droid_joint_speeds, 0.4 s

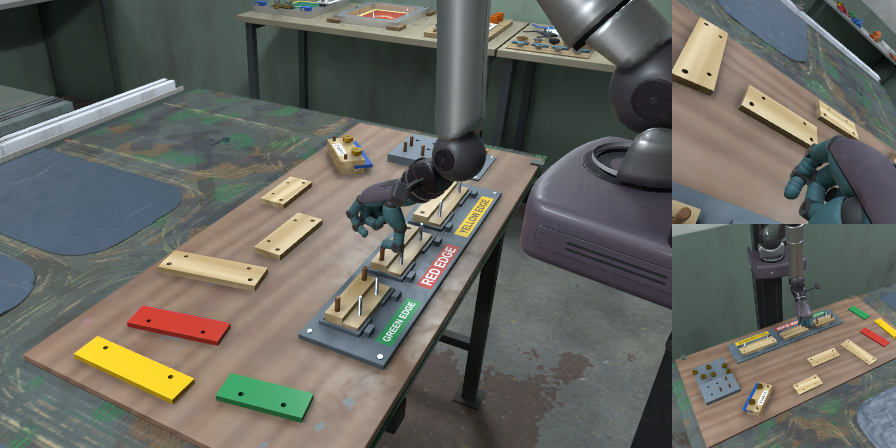R joints -6 52 9 135 17 -51 -7, 419 75 55, 10 0 -100, 100 -1 10, 21, tips 18 19 106, 18 67 108, 6 43 74, -10 40 66, -21 39 59. Torso joints 778. Base. Camera -96 808 602, 55 -67 -50, -77 -64 1

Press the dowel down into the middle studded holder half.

[0.00, -0.06, 0.01, 0.03, 0.02, 0.03, -0.01, 0.80, -0.007, 0.014, 0.000, 0.000, -0.008, 0.000, 0.000, 0.000, 0.000, 0.000, 0.000, 0.000, 0.000, 0.000, 0.000, 0.000, 0.000, 0.000, 0.000]
